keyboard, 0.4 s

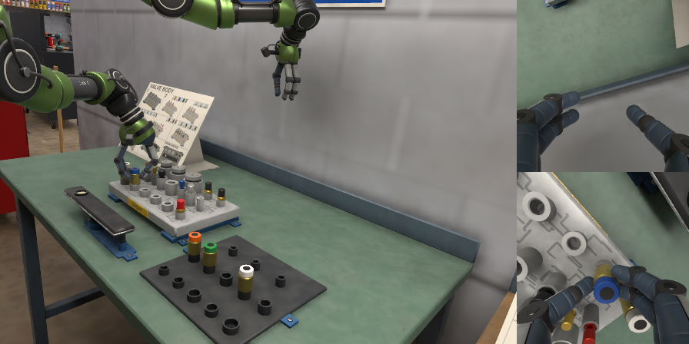R -303 358 965, -4 100 -1, -99 -5 -14, 17, tips 0 -17 144, 12 18 146, -12 18 146. L 86 128 1148, 0 100 0, -39 0 92, 53, tips 0 36 146, 12 -34 147, -12 -34 147. Base. Camera 440, 3 32 95, 100 -9 0

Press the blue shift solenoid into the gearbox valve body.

R> r9 w1 x15 L> f1 w1
